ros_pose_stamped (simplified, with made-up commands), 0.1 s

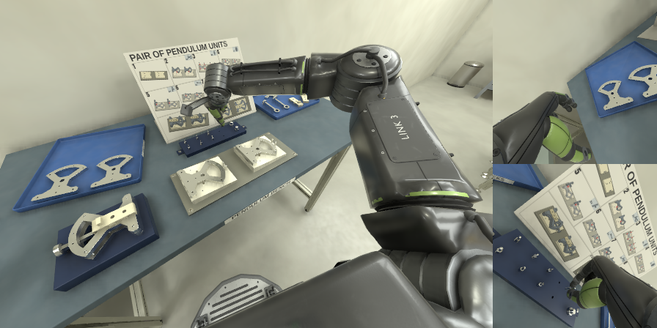R 627 -109 65, 12 -28 -95, 96 27 4, 0, tips 15 39 125, 16 57 125, 7 44 69, -10 41 61, -22 40 55. L 420 482 180, 1 -1 -100, -96 -26 0, 80, tips 15 1 124, 24 -95 125, 7 -94 125, -10 -40 66, -22 -39 60. Base. Camera 97 -23 408, 64 -23 -74, -33 -94 0
right_pose: {position: {x: 0.6267, y: -0.1087, z: 0.0649}, orientation: {x: 0.597, y: 0.787, z: -0.078, w: 0.135}}
right_gripper: {position: 0.0000}
right_thumb: {thumb_x: 0.0152, thumb_y: 0.0391, thumb_z: 0.1249}
right_index: {index_x: 0.0163, index_y: 0.0568, index_z: 0.1254}
right_middle: {middle_x: 0.0066, middle_y: 0.0439, middle_z: 0.0689}
right_ring: {ring_x: -0.0099, ring_y: 0.0409, ring_z: 0.0608}
right_little: {little_x: -0.0217, little_y: 0.0403, little_z: 0.0555}
left_pose: {position: {x: 0.4200, y: 0.4816, z: 0.1804}, orientation: {x: 0.795, y: -0.607, z: 0.004, w: 0.001}}
left_gripper: {position: 0.0804}
left_thumb: {thumb_x: 0.0150, thumb_y: 0.0009, thumb_z: 0.1243}
left_index: {index_x: 0.0241, index_y: -0.0949, index_z: 0.1253}
left_middle: {middle_x: 0.0067, middle_y: -0.0941, middle_z: 0.1251}
left_ring: {ring_x: -0.0099, ring_y: -0.0402, ring_z: 0.0661}
left_little: {little_x: -0.0216, little_y: -0.0387, little_z: 0.0596}
base: {forward: 0.0000, left: 0.0000, turn_left: 0.000}

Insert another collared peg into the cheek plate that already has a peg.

right_pose: {position: {x: 0.5905, y: -0.1497, z: 0.0698}, orientation: {x: 0.599, y: 0.789, z: -0.069, w: 0.123}}
right_gripper: {position: 0.0005}
right_thumb: {thumb_x: 0.0155, thumb_y: 0.0448, thumb_z: 0.1225}
right_index: {index_x: 0.0170, index_y: 0.0517, index_z: 0.1237}
right_middle: {middle_x: 0.0066, middle_y: 0.0438, middle_z: 0.0694}
right_ring: {ring_x: -0.0100, ring_y: 0.0411, ring_z: 0.0605}
right_little: {little_x: -0.0214, little_y: 0.0403, little_z: 0.0556}
left_pose: {position: {x: 0.4196, y: 0.4805, z: 0.1809}, orientation: {x: 0.795, y: -0.607, z: 0.004, w: -0.001}}
left_thumb: {thumb_x: 0.0150, thumb_y: 0.0008, thumb_z: 0.1243}
left_index: {index_x: 0.0240, index_y: -0.0956, index_z: 0.1252}
left_middle: {middle_x: 0.0068, middle_y: -0.0939, middle_z: 0.1251}
left_ring: {ring_x: -0.0099, ring_y: -0.0402, ring_z: 0.0663}
left_little: {little_x: -0.0213, little_y: -0.0388, little_z: 0.0587}
base: {forward: 0.0001, left: -0.0002, turn_left: 0.000}
